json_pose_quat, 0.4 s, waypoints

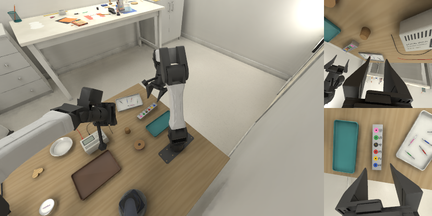R 341 -379 873, -11 36 -93, 95 32 1, 62. L 329 -111 895, 38 -48 -79, 70 71 -9, 40. Camera -103 -52 1441, 48 -43 -77, -67 -74 0
{"right": {"position": [0.341, -0.379, 0.873], "rotation": [0.152, -0.571, -0.798, -0.118], "gripper": 0.062}, "left": {"position": [0.329, -0.111, 0.895], "rotation": [0.280, 0.344, 0.882, -0.162], "gripper": 0.040}}

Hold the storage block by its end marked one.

{"right": {"position": [0.337, -0.392, 0.859], "rotation": [0.164, -0.653, -0.727, -0.135]}, "left": {"position": [0.311, -0.256, 0.877], "rotation": [0.378, 0.446, 0.782, -0.216], "gripper": 0.036}}
